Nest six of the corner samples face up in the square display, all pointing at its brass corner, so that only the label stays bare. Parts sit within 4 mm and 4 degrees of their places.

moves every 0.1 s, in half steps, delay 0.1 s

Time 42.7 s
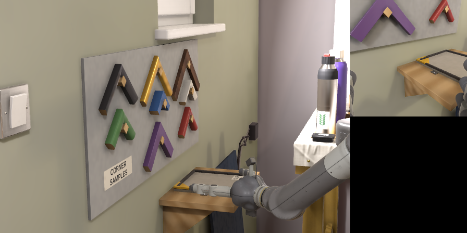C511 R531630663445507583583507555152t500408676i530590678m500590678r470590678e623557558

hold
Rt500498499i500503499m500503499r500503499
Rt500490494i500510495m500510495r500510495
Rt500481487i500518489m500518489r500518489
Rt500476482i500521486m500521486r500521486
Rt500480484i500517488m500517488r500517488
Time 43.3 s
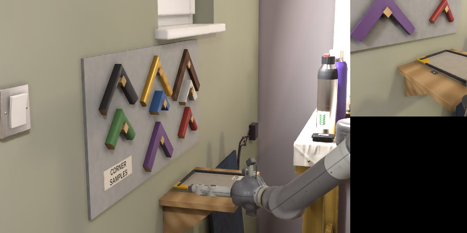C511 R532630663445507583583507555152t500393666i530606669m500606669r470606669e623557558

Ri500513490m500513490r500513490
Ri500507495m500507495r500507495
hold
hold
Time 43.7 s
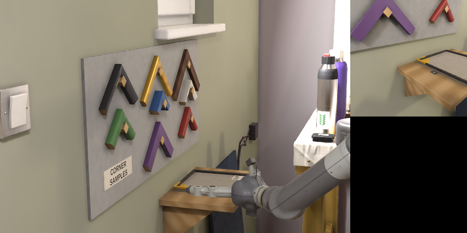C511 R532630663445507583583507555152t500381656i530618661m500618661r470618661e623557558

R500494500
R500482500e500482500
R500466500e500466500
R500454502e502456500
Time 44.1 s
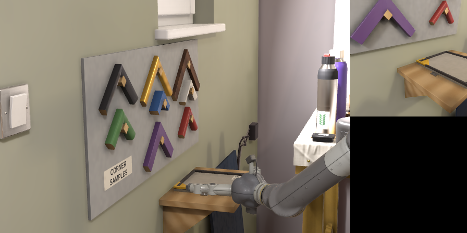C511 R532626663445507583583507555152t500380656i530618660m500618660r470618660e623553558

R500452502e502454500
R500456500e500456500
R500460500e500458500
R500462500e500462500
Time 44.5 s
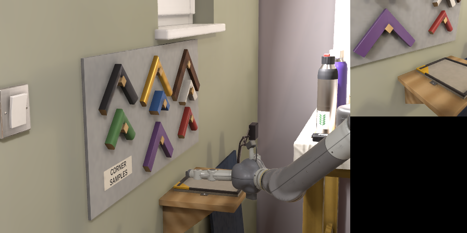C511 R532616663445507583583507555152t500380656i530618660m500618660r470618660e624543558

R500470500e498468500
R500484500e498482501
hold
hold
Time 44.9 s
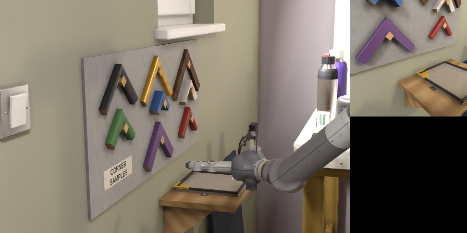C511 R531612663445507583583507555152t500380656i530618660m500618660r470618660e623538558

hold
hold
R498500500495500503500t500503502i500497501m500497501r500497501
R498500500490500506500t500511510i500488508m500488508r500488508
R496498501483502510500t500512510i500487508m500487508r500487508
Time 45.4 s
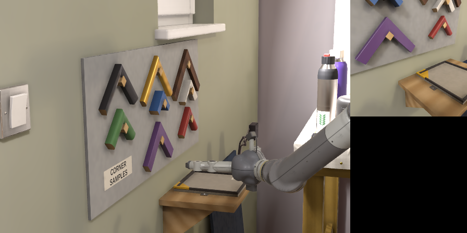C511 R531612663445508583583510555152t500381656i530616661m500616661r470616661e623537558

R495496503476502515500t500511509i500488508m500488508r500488508
R493496502469502515500t500512509i500490507m500490507r500489507
R494498500467502517500t500511508i500488508m500488508r500488508
R493498502469502517500t500511507i500489507m500489507r500489507
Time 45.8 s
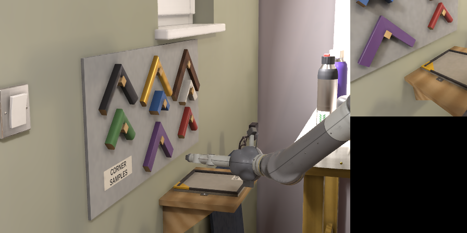C511 R530611663445516582582526551152t500393666i530604670m500604670r470603670e624534558

R493498502469502517500t500512507i500488506m500488506r500490506
R493496502467502518500t500511505i500488503m500488503r500489503
R495496503467502518500t500509503i500489502m500489502r500489502
R493498502469502517500t500508502i500487501m500487501r500488501
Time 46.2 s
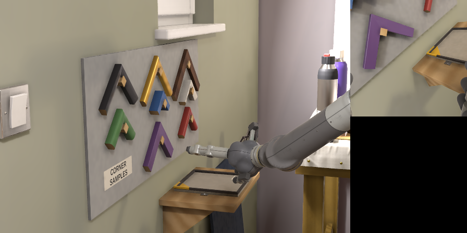C511 R528611663442529576577552538152t500407675i530587678m500587678r470588678e628532557

R494498500469502517500t500504500i500488500m500488500r500488500
R495498503469502517500t500505500i500489500m500489500r500489500
R495498503469500517500t500511500i500489500m500489500r500489500
R493498502468500519500t500511500i500489500m500489500r500489500
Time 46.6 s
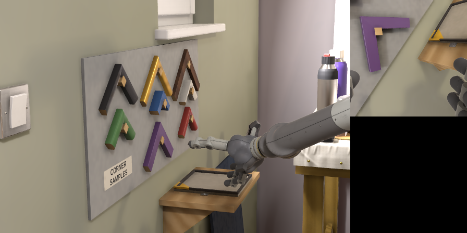C511 R527611664439539569569569522135t500414676i530572678m500572678r470573678e637544556

R493498502468502519500t500511500i500489500m500489500r500489500e528560505
R493498502467502517500t500509500i500489500m500489500r500489500
R493500504469500517500t500510500i500490500m500490500r500489500
R495500505471500517500t500510500i500496500m500496500r500496500
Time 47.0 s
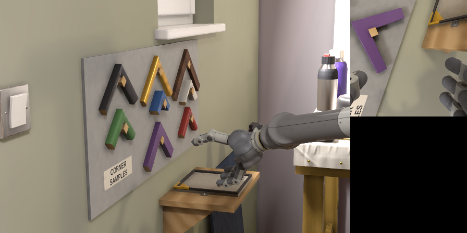C511 R525611664434546559558582502109t500427677i530559678m500559678r470560678e641556557

R495498503473502516500t500511500i500496500m500496500r500496500
R496498501479502509500t500511500
R496500501488500505500t500501500i500499500m500499500r500499500
R500500502495500503500t500504500i500496500m500496500r500496500
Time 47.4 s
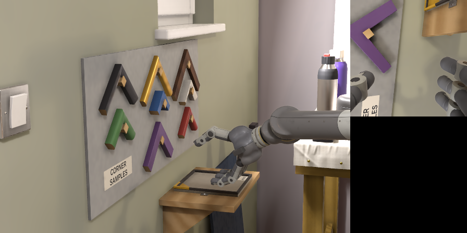C511 R524611664429549552549586486093t500438677i530554678m500554678r470555678e640560558

R502500500498500501500i500499500m500499500r500499500
Rt500506499
Ri500499500m500499500r500498500
Ri500501500m500501500r500501500
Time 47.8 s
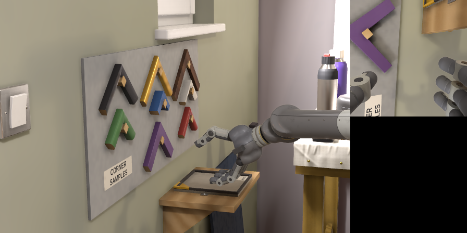C511 R524611664429549551548586485088t500441676i530553678m500553678r470553678e640560558

Rt500504500i500498500m500498500r500498500
R500500500498502501500t500501500i500501500m500501500r500501500
R500502500493504504500
R498506500486506505500e492498500
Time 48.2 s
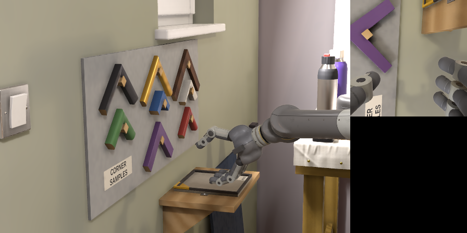C511 R524611664429549551546587482085t500444676i530553678m500553678r470553678e640559558

R498506501484508506500
R498508501479508509500
R498510500474510512500e486492499
R498508500472514514500e484490500
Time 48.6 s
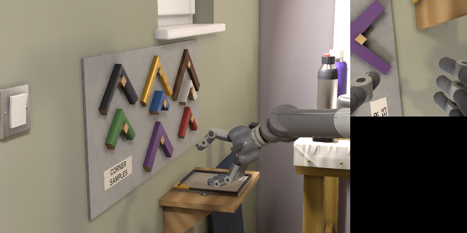C511 R524613664429551548538586465086t500444676i530553678m500553678r470553678e637558558

R498508500470516513500e482488500
R496510499465518516500e480488499
R494510499461520517500e473482500
R494508499458522518500e471480501
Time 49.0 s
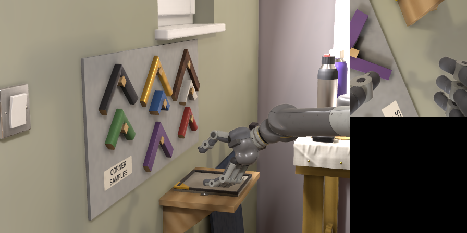C511 R523615664428554544524578443086t500444676i530553678m500553678r470553678e634556558

R492506498456522520500e471480499
R490504498453524523500e466480504
R490502498451526525500e466476504
R488500499449526524500e466480504
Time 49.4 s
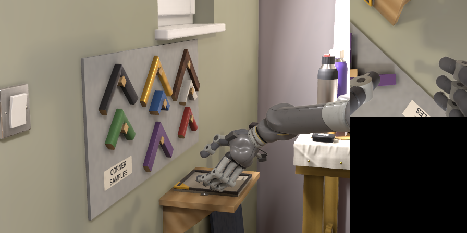C511 R521616663426556537495551414086t500444676i530553678m500553678r470553678e625550558

R486496499447528524500e466480506
R485494500446528526500e464474505
R485490500444528527500e461474509
R483486502441530529500e460474511
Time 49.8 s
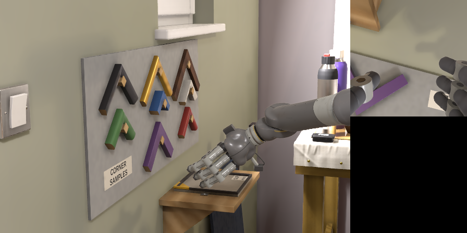C511 R518615663423555531472514405086t500444676i530553678m500553678r470553678e619546560

R483484504441530529500e463474509
R482480508443530529500e461478515
R481476510443528529500e459472515
R481472510441528531500e461474515
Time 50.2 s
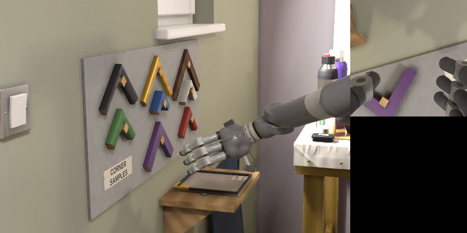C511 R513610664417549526452459423086t500444676i530553678m500553678r470553678e609538563

R480468514441526531500e461478517
R482466516443526531500e462478519
R483466518445524532500e463472517
R485464519447522530500e464476522
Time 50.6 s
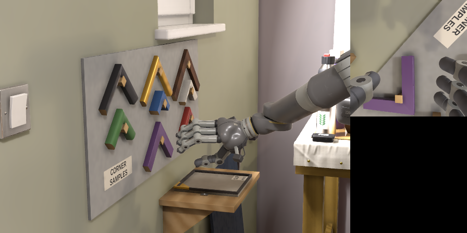C511 R509603667411539524455420460086t500444676i530553678m500553678r470553678e600532567

R488460522447522530500e471478517
R490460524449520531500e470482519
R491460527451518531500e468480521
R491460527453516530500e470480521
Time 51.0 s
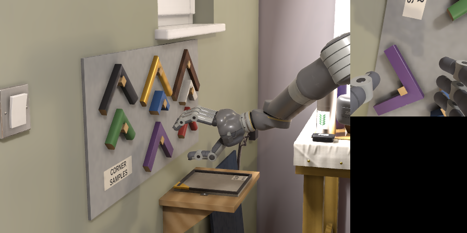C511 R507593673407527525473404502086t500444676i530553678m500553678r470553678e593527571

R493460527458516529500e474480522
R496462526460514527500e476482521
R498464524462512528500e476482521
R500466525465510526500e479486517
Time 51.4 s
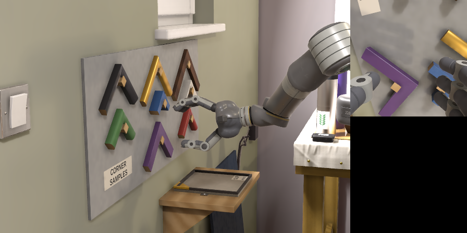C511 R506585678405515529496406535086t500444676i530553678m500553678r470553678e588522576

R500468525469508523500e482488516
R501470523472508522500e484488517
R503472521474506520500e484486515
R503476519479506517500e486490515
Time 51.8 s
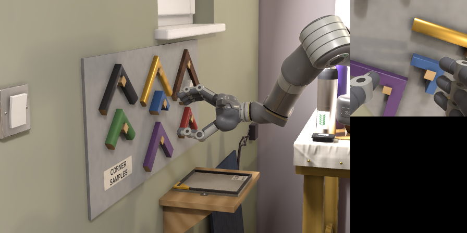C511 R506578683406507532512416553086t500444676i530553678m500553678r470553678e585520579

R502480517482504514500e489492512
R501482513486504513500
R503486511489504512500
R502490509492502508500
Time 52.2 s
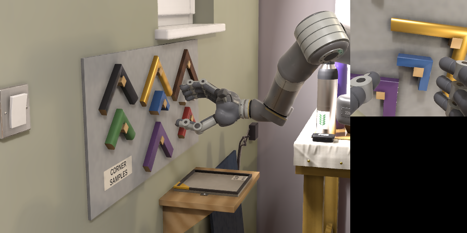C511 R507573687406500535524426563086t500444676i530553678m500553678r470553678e582517582

R500494506495500505500
R500496502497500503500
hold
hold
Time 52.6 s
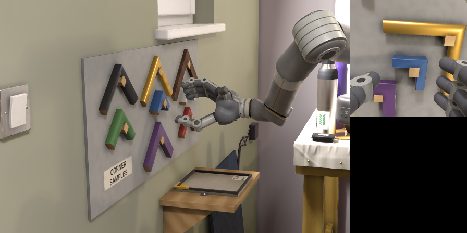C511 R507572688406498535526429565086t500444676i530553678m500553678r470553678e582517583

hold
R486500507
R469500515
R449500524
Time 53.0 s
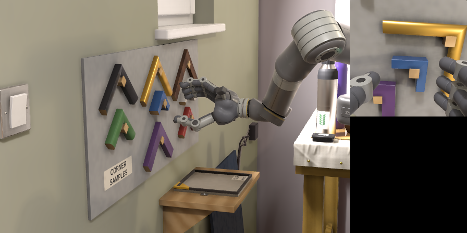C511 R503572689407498535526429565086t500444676i530553678m500553678r470553678e580517584

R434498527500500498500
R438496526
R450498520
R466498512e485506517
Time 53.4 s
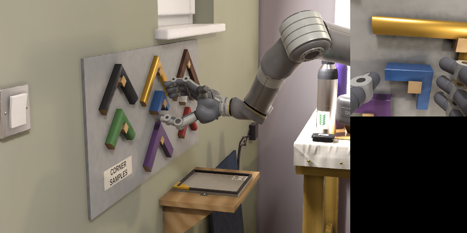C511 R490572695407499535525428565086t500444676i530553678m500553678r470553678e574517591

R480500507e492506508
R491500504e497502503
hold
hold
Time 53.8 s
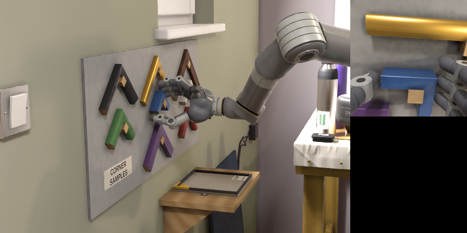C511 R487572696407499535525428565086t500444676i530553678m500553678r470553678e573518592

hold
Rt500504500i500496500m500496500r500496500
Rt500505500i500495500m500495500r500495500
Rt500505500
Rt500505500i500495500m500495500r500495500
Rt500505500i500495500m500500499r500495500
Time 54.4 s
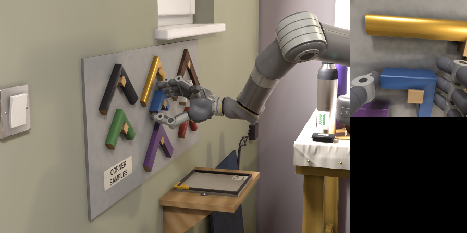C511 R487572696407499536525428565077t500449676i530547678m500549678r470549678e573517592

Rt500502500i500499500m500499500r500499500
Rt500507499i500499499m500496499r500497499
Rt500511499i500497499m500493500r500495499
R500498500r500494499
R502492500t500513499i500495500m500491500r500492500
R502486499i500496500m500490499r500491499
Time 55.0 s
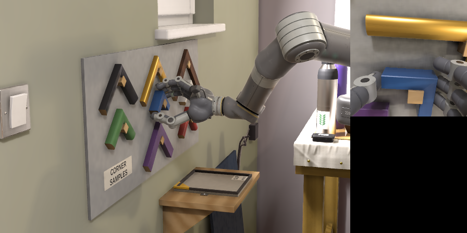C511 R487572696407499536525428565075t500451676i530543677m500549678r470549678e573517592

R507490498
R511496497
R520498493
R533500490
